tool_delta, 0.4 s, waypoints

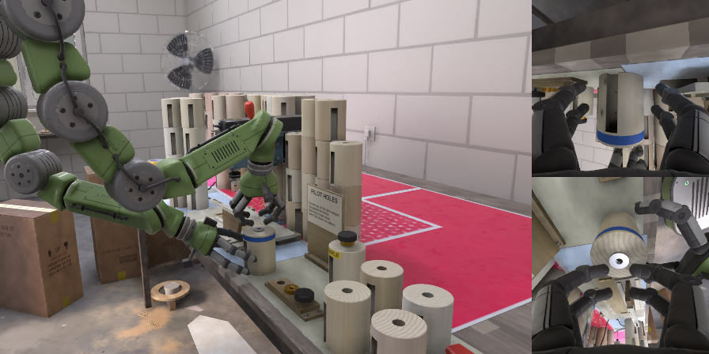R -33 343 1026, -10 95 29, -95 0 -31, 25, tips 18 -21 131, 18 19 130, -18 19 130, -18 -19 130. L -63 424 1000, 86 50 15, -17 -1 99, 98, tips 19 57 146, 18 -57 147, -18 -57 147, -18 57 147. Base. Camera 466, -1 22 98, 100 2 0

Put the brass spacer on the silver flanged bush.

R546490458503494509512t500495500i500508500m500507501r500493500 L500500498500500500501t500500500i500500500m500500500r500501500 B500500500
